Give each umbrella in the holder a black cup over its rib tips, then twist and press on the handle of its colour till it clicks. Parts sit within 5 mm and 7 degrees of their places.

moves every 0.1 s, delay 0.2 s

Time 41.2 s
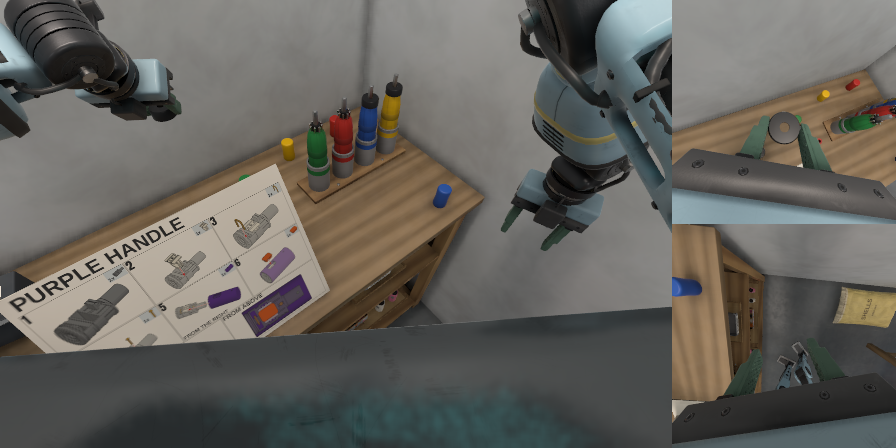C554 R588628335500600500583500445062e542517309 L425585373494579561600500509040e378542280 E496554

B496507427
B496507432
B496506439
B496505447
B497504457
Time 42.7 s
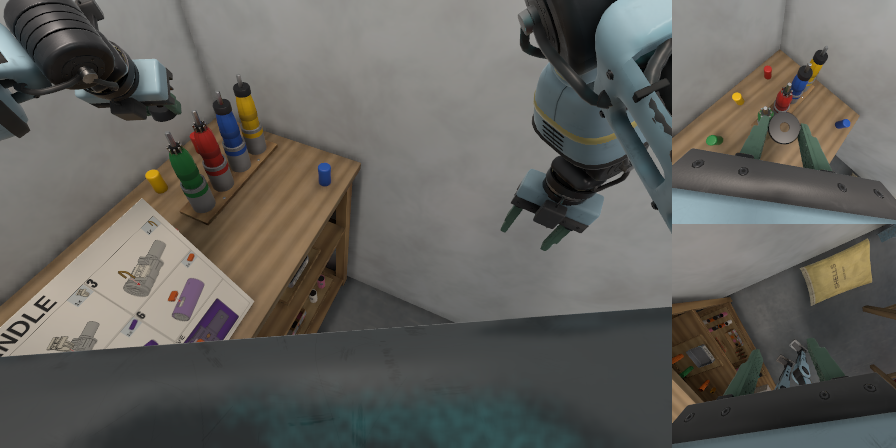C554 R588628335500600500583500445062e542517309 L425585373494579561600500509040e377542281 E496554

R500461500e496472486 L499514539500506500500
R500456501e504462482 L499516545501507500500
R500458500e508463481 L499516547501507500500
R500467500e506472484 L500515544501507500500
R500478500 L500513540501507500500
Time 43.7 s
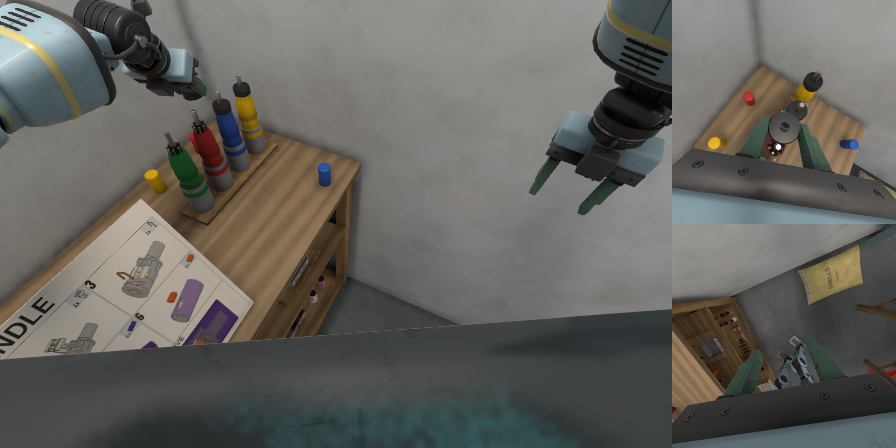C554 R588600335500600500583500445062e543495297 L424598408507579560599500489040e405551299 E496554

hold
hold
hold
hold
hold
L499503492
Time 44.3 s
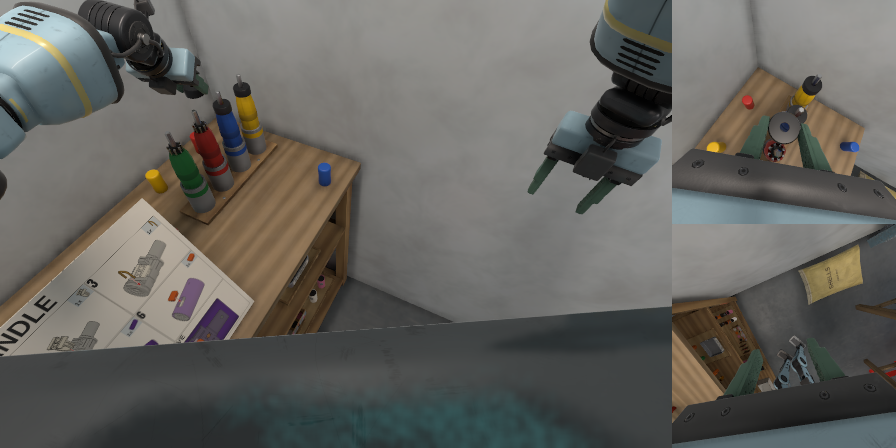C554 R588601336500600500583500445062e543496298 L424598410507579561599500488040e407551300 E496554

L499507484
L498511480
L499513481499501500500
L500514488
L501514495
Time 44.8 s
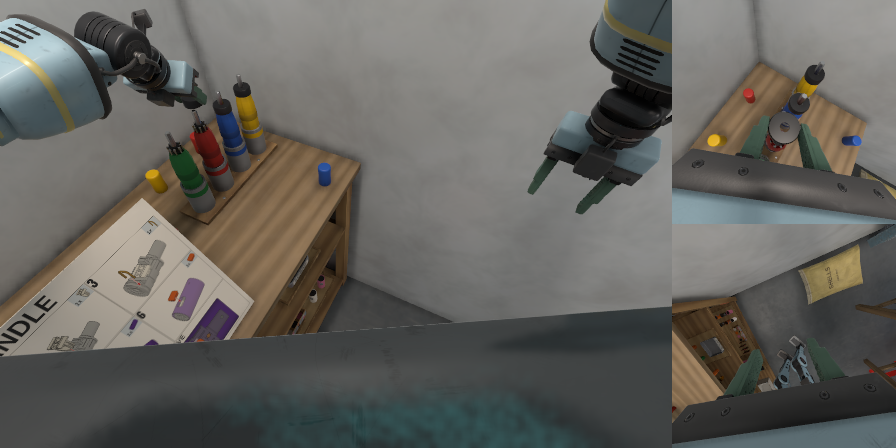C554 R588601336500600500583500445062e543496298 L424601404507579561599500488040e399552297 E496554

L501514498
L500513499
L500508500
L500503500
hold
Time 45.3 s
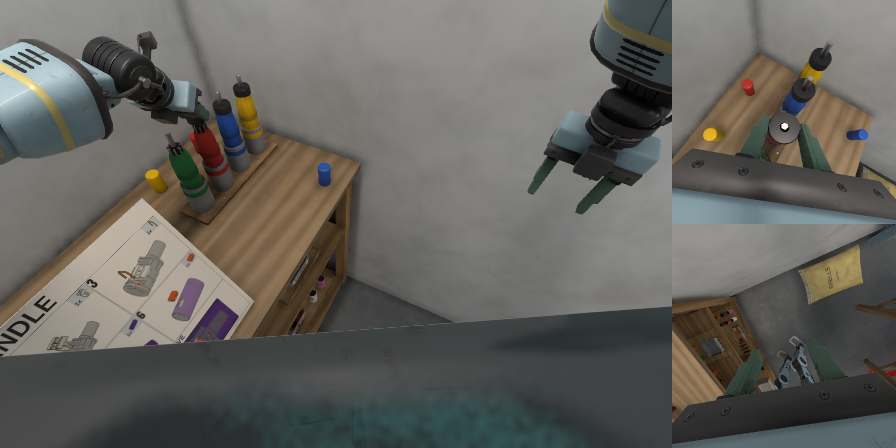C554 R588601336500600500583500445062e543496298 L424609401507579561599500488040e396555295 E496554

hold
L500505500
L500510500
L500512500
L500511500
L500510500
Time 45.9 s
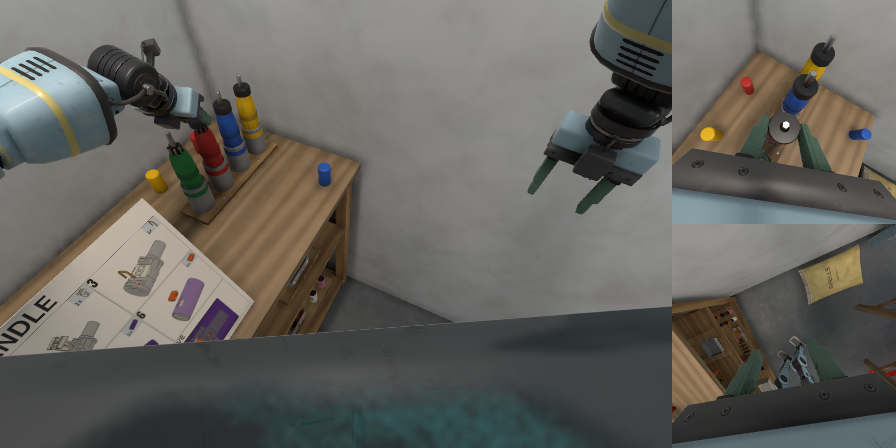C554 R588601336500600500583500445062e543496298 L424611401507579561599500488040e397557295 E496554

L500508500500500500522
L500504500
hold
hold
L500499500
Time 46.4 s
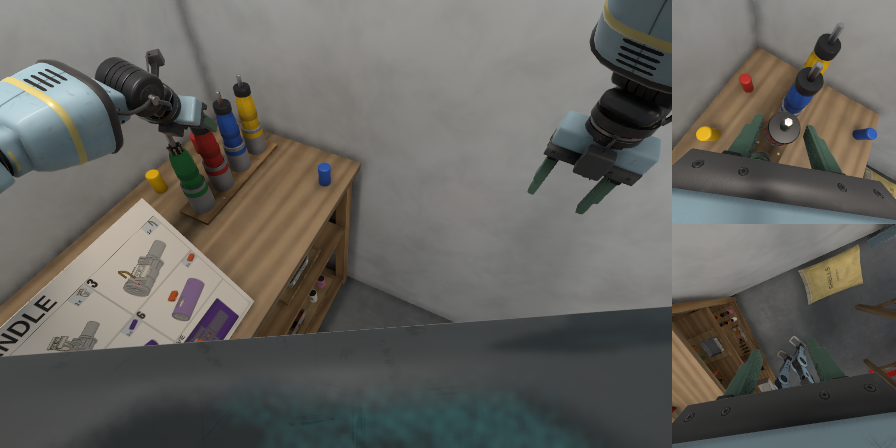C554 R588601336500600500583500445062e543496298 L424615401507579561599500488062e398559295 E496554

L500491500
L499480499
L495468493500499500500
L490462483499498500500
L482467470498497500500
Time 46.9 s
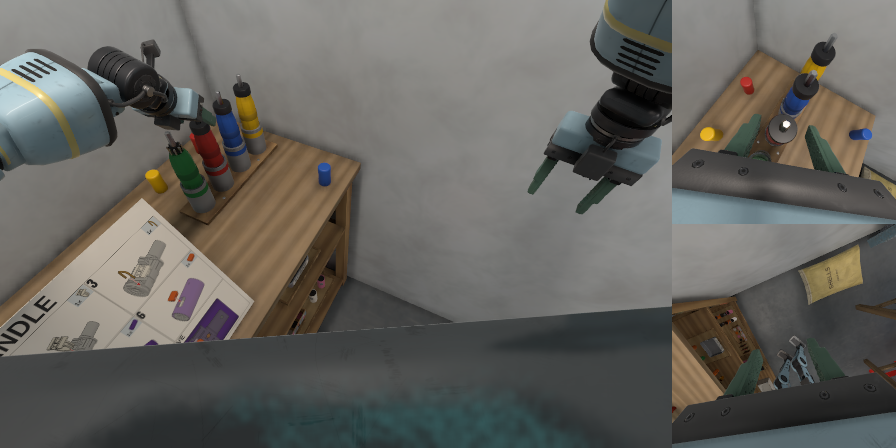C554 R588601335500600500583500445062e543496298 L423610401507579561599500488062e396557295 E496554

L475478459497496500500
L472488453497495500500e459487465
L471492451497495500500
L471498450496495500500
L471502451496494500500
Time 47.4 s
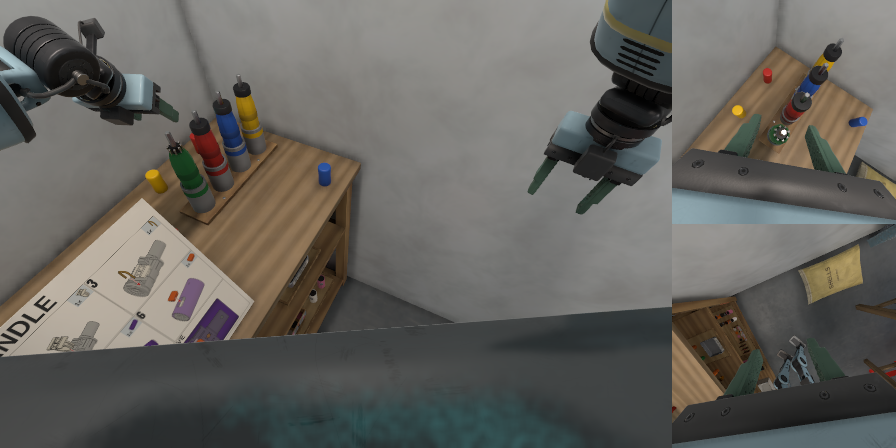C554 R588601335500600500583500445062e543496298 L412596382503581559600500495062e379548282 E496554

L471509451496494500500
L471515452496494500500
L472521453496494499500
L474525456497495499500
L476531458497495500500
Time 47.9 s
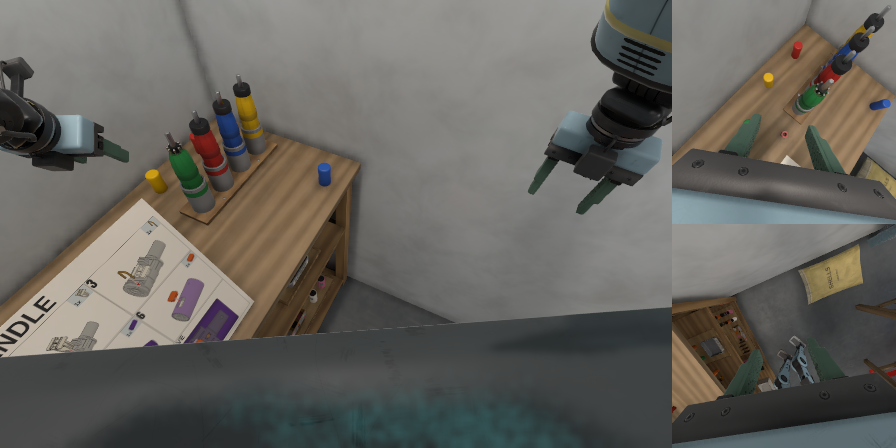C554 R588600335500600500583500445062e543496298 L396600355496584554600500506062e363547260 E496554

L477535461497495500500
L479538464497495499500
L480541465497495499500
L481542466497495500500
L480542467497495500500
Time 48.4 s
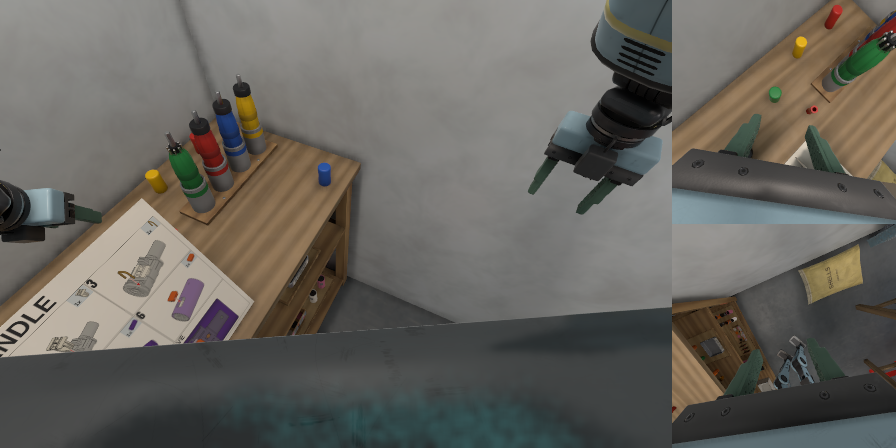C554 R588600335500600500583500445062e543496298 L384618334493587549599500515062e357550241 E496554

L481542467497495499500
L481542467497495499500
L482542469497495500500
L484540473497495500500
L490533483e501504505
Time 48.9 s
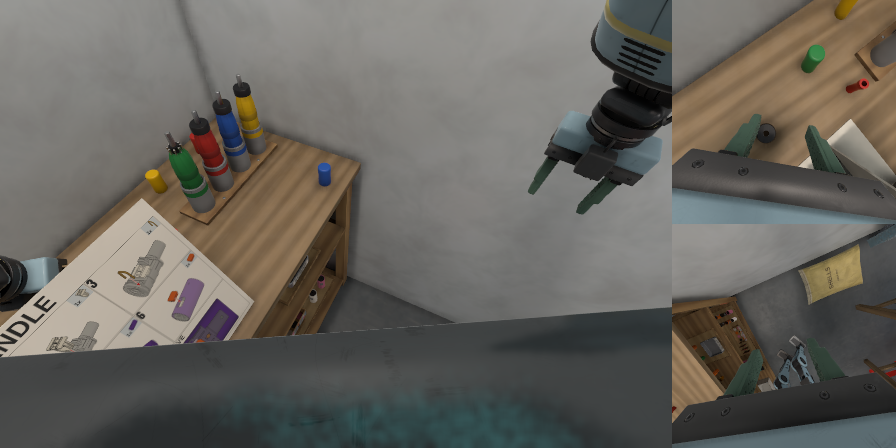C554 R588600335500600500583500445062e543496298 L374641316489590543597500525062e355552231 E496554

L496524492499498499500
L499512499
hold
hold
hold
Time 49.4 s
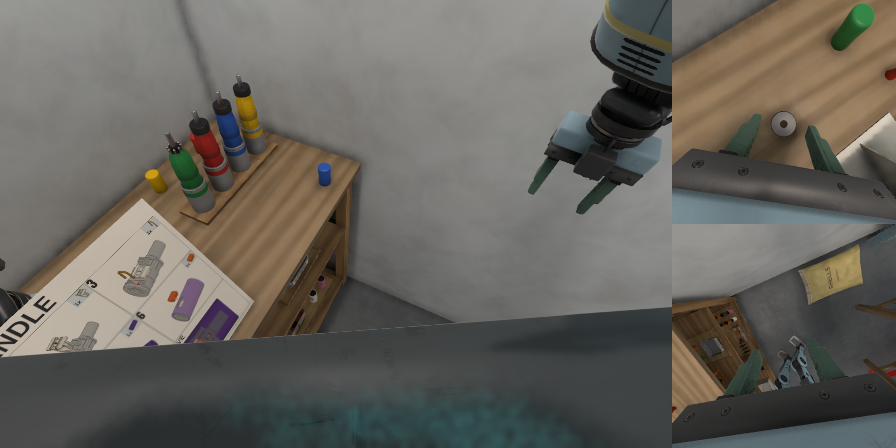C554 R588600335500600500583500445062e543496297 L370654310488591540596500529062e356554232 E496554

hold
L500505502
L500512504500499501500
L500517504
L500518503
L500515501
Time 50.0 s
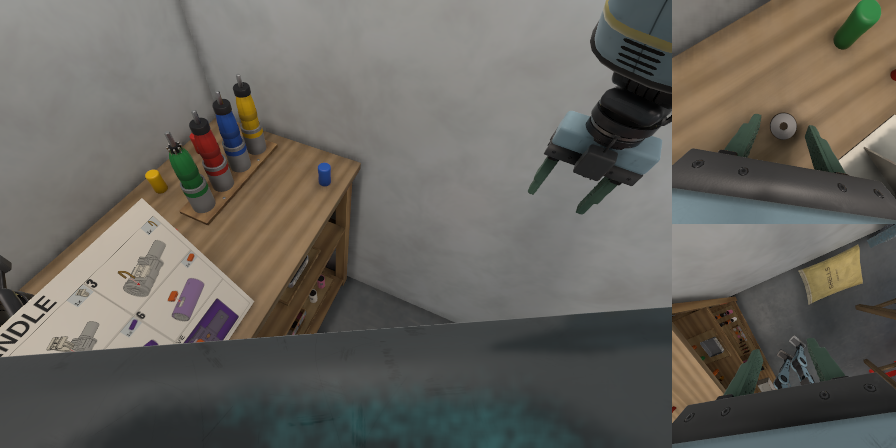C554 R588600335500600500583500445062e543496298 L370658311487591540595501530062e356556234 E496554

L500511500
hold
hold
L501500500
L500500500500500500460
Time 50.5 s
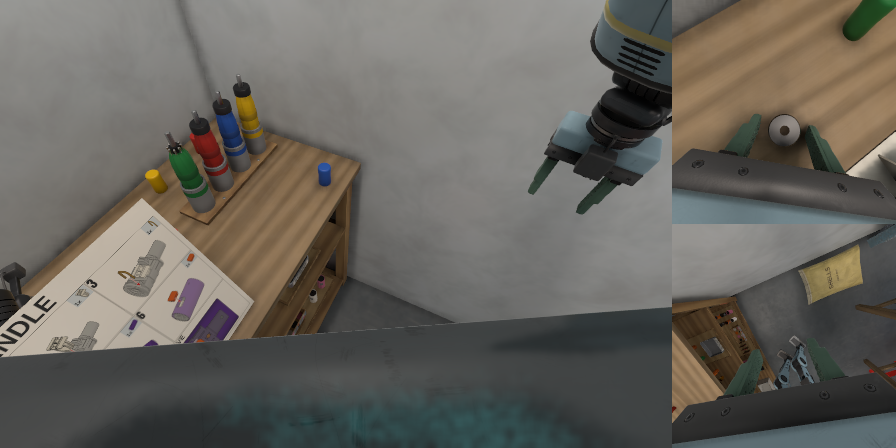C554 R588600335500600500583500445062e543496298 L370663312487591540595501530062e357559238 E496554

L500500500500500500460
L500500500500500500460
L500500500500500500460
L500500500500500500490
L500500500500500500490
L500495500500500500490
L500486500500501500500
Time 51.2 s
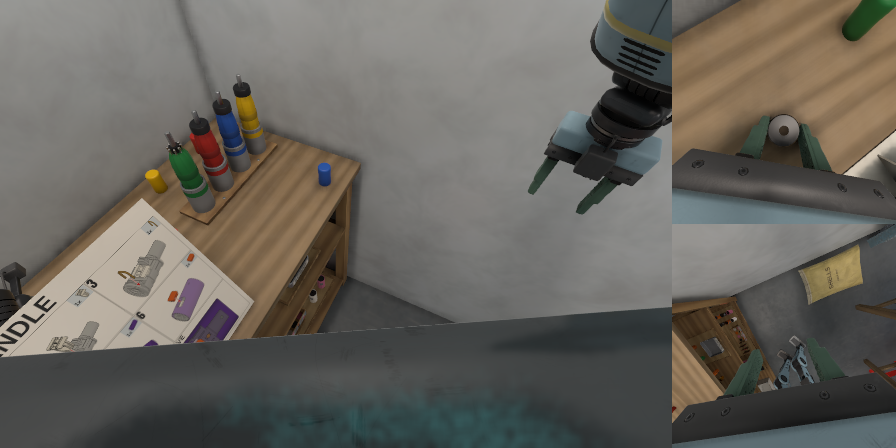C554 R588600335500600500583500445062e543496298 L370663312487591540595501530040e357559238 E496554

L502473503
L505460506500502500500
L509453512500503500500
L514452519500503500500
L519455526499503500500
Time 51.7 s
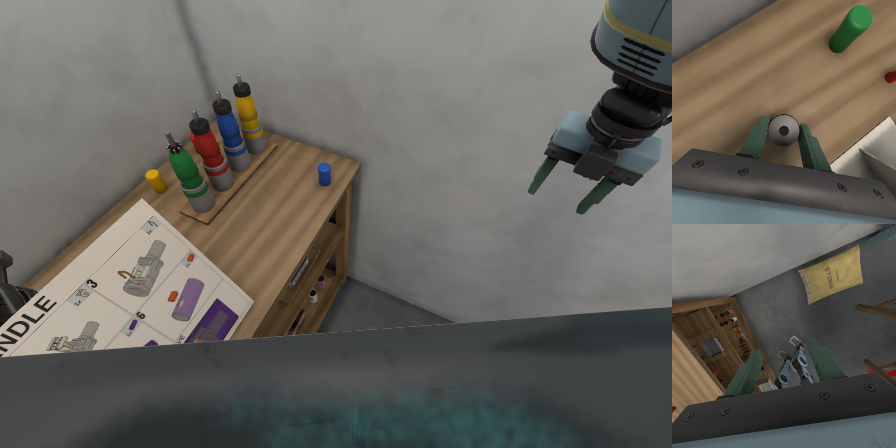C554 R588600335500600500583500445062e543496298 L371652313487590541596501528040e356555234 E496554

L523460532499504500500
L527466536500504500500e505497529
L529471539500503500500
L529473540500503500500
L529474540500503500500
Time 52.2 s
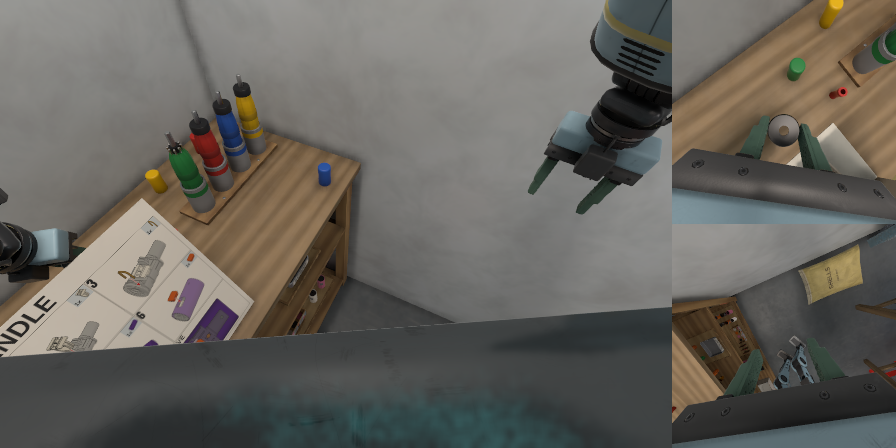C554 R588600335500600500583500445062e543496298 L382629327490591541598501522040e356552239 E496554

L530473540501503500500
L530473540501504500500
L529473540500504500500e519492539
L529473540500503500500e522490539
L529474539501503500500
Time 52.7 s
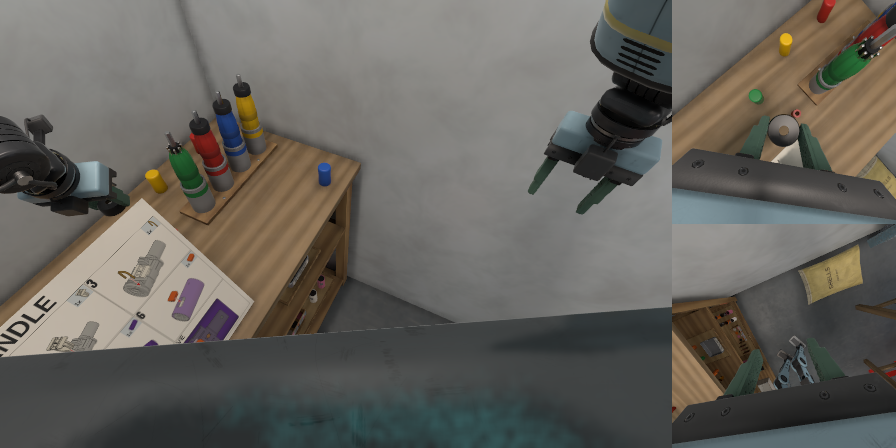C554 R588600335500600500583500445062e543496298 L398615349493591542599501516040e363551260 E496554

L528474538501503500500
L524479532500503500500
L518484524
L510490514
L504496506
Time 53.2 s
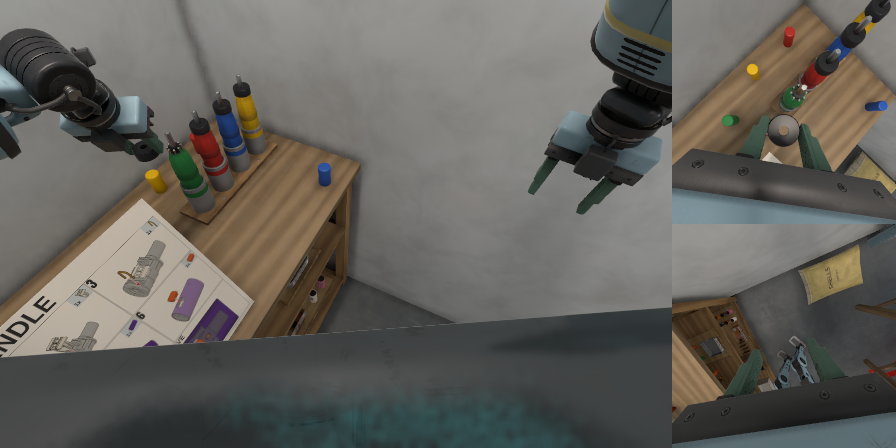C554 R588600335500600500583500445062e543496297 L413601368496591542600500510040e376546279 E496554

L500499501
hold
hold
hold
hold
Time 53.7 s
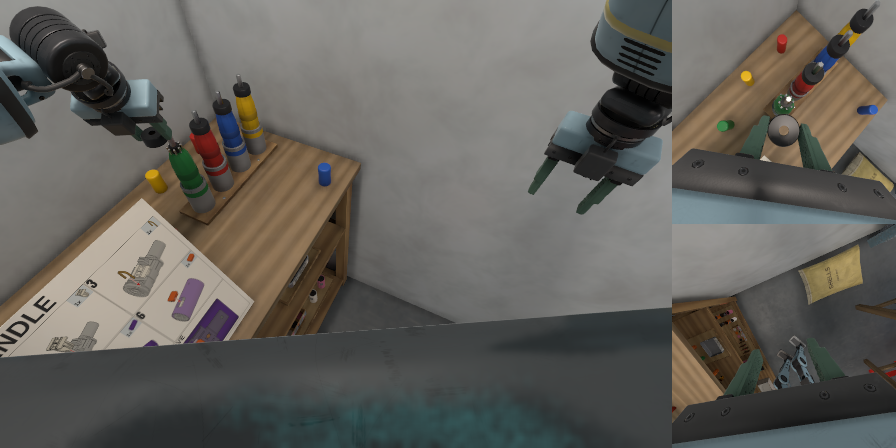C554 R588600335500600500583500445062e543496297 L415598372496591542600500509040e379545282 E496554

hold
L499502507500501500500
L499504514
L499506522
L499507526
L500509521
L499511512
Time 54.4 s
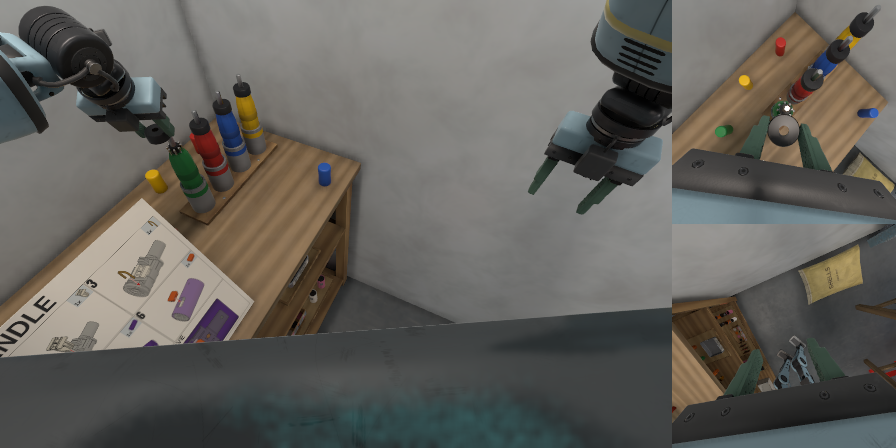C554 R588600335500600500583500445062e543496298 L415600378496591542600500508040e382546285 E496554

L499512505
L499512502501501500500
L500512500
L500511500
L500507500
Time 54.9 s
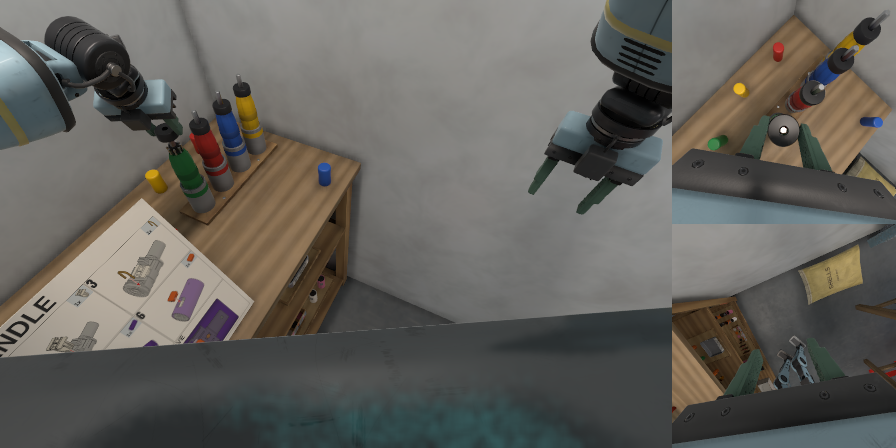C554 R588600335500600500583500445062e543496298 L415606384497591542600500508040e387550289 E496554

hold
hold
L500504500
L500510500
L500513500
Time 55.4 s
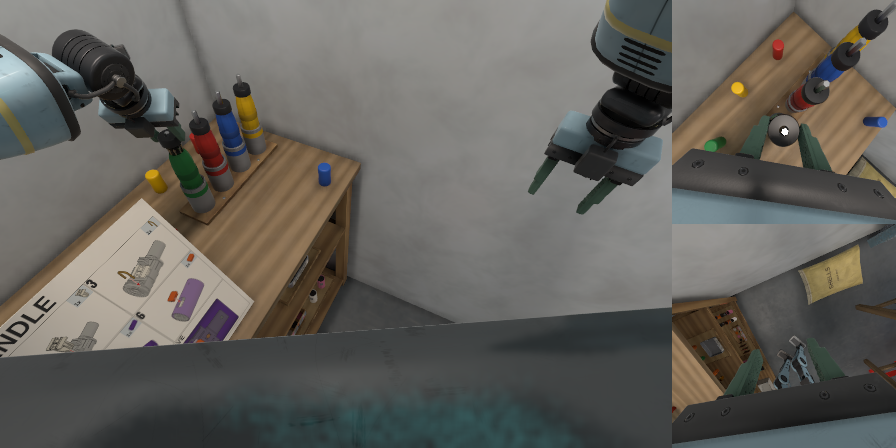C554 R588600335500600500583500445062e543496298 L415609384497590542600500508040e387551289 E496554

L500511500
L500509500
L500508500500500500522
hold
hold
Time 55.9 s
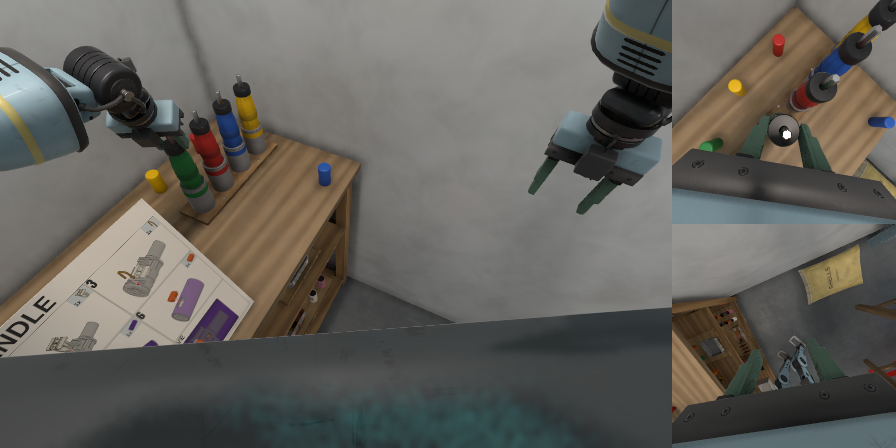C554 R588600335500600500583500445062e543496298 L415615384497591542600500508043e388554289 E496554

L500500500
L500499500
L500491500
L498480499e497487499
L490470493499498500500
L479469485498496500500
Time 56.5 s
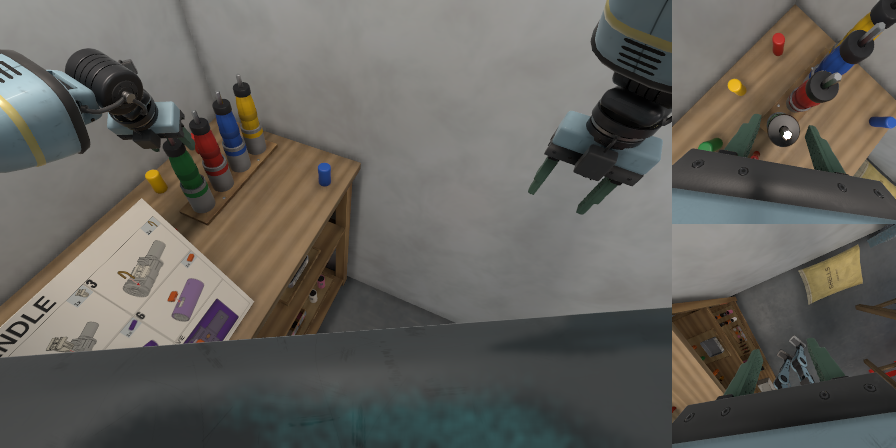C554 R588600335500600500583500445062e543496297 L415614384497591542600500508062e388554289 E496554

L465485477496494499500
L456502471495492499500
L453514469495491499500
L455520470495490499500
L458528472495490499500
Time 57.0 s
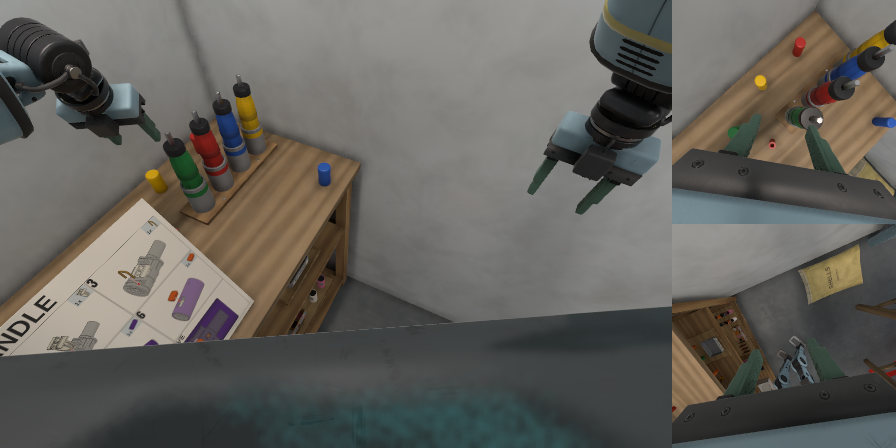C554 R587601336500600500583500445062e543496298 L401605375494592538599500516062e378548282 E496554

L463536474494490499500
L469543478494489498500
L476548483495489498500
L484552488495490498500e506517504
L490550493495492499500
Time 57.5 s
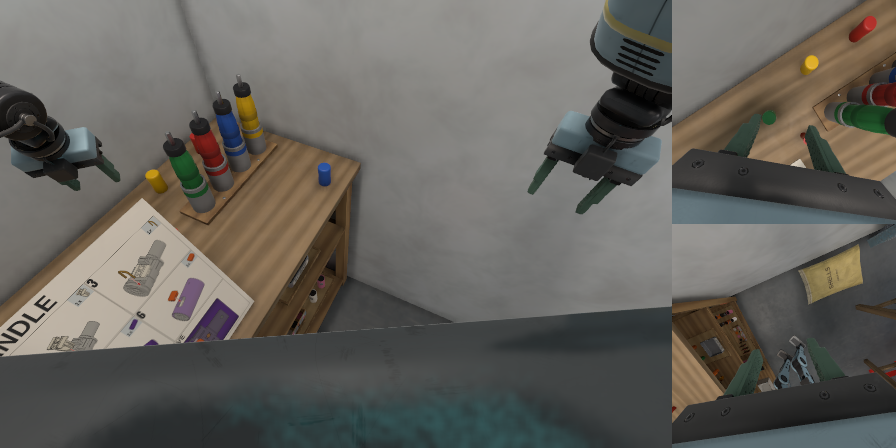C554 R588601336500600500583500445062e543496298 L380621361490596527594500535062e370553272 E496554

L496539497497494499500
L499527498498496499500
L500513499
hold
hold
